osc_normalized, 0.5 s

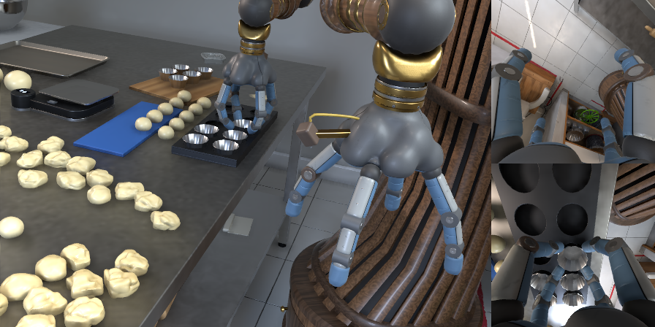R 503 -31 42, 0 0 -100, -21 98 0, 55, tips 0 -38 178, 38 -1 179, 0 36 178, -40 0 178. L 533 678 165, 0 0 -100, 71 -71 0, 195, tips 0 110 179, 110 0 179, 0 -110 179, -110 0 179. Base. Camera 887 1231 543, -27 -86 -42, -96 26 9

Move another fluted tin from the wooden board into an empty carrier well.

[0.001, 0.002, -0.011, 0.000, 0.000, 0.000, 0.41, 0.000, -0.030, 0.007, 0.049, -0.003, 0.014, -0.002, 0.046, 0.013, -0.046, -0.003, 0.012, 0.000, 0.000, 0.000, 0.000, 0.000, 0.000, -1.00, 0.000, 0.000, 0.000, 0.000, 0.000, 0.000, 0.000, 0.000, 0.000, 0.000, 0.000, 0.000, 0.000, 0.000, 0.000]
